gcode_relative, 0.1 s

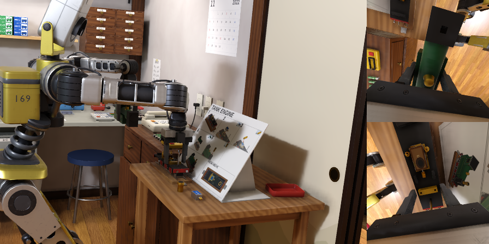R 491 -58 68, 0 0 -100, 100 -10 0, 60. L 391 202 182, 0 0 -100, -100 10 0, 56. Base. Camera -321 -1549 537, 48 86 -19, 88 -48 7

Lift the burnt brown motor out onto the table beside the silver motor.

T1 G91 G1 X0.4 Y7.0 Z8.8 A0.0 B0.0 C0.0 S40.2
T2 G91 G1 X0.0 Y0.0 Z0.0 A0.0 B0.0 C0.0 S45.2
